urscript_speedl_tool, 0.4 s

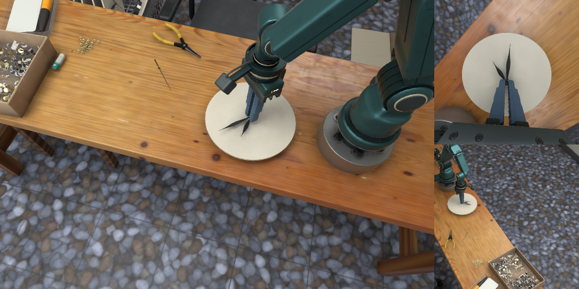R 95 533 349, 0 100 0, -47 0 88, 6. Camera 1293, 3 89 46, 100 -4 0

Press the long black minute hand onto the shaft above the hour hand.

speedl(in_tool([0.000, 0.000, 0.000, 0.00, 0.00, 0.00]), a=5)
rq_move(230)
